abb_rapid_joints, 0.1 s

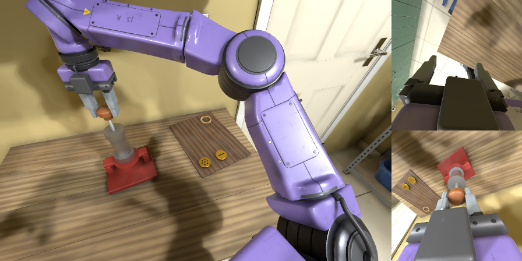R joints 130 12 67 63 89 120 37, 546 -60 264, 0 0 -100, 53 85 0, 40. L joints 161 -16 -38 103 51 -87 -16, 439 390 216, 0 0 -100, 0 -100 0, 94. Torso joints 641. Base. Head -35 44. Camera 118 -47 541, 59 -41 -70, -57 -82 0
T_ROB_R: MoveAbsJ [129.9,11.6,66.6,62.8,89.5,120.1,36.6], vmax, fine, tool0;
T_ROB_R: g_MoveTo 40.0;
T_ROB_L: MoveAbsJ [161.0,-16.2,-37.7,102.5,50.6,-86.8,-16.2], vmax, fine, tool0;
T_ROB_L: g_MoveTo 94.0;
Set_torso [641.3];
Set_base [0.0,0.0,0.0];
Set_head [-34.7,44.0];

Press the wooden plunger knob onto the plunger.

T_ROB_R: MoveAbsJ [129.3,12.2,66.8,64.0,89.5,118.9,37.8], vmax, fine, tool0;
T_ROB_R: g_MoveTo 30.0;
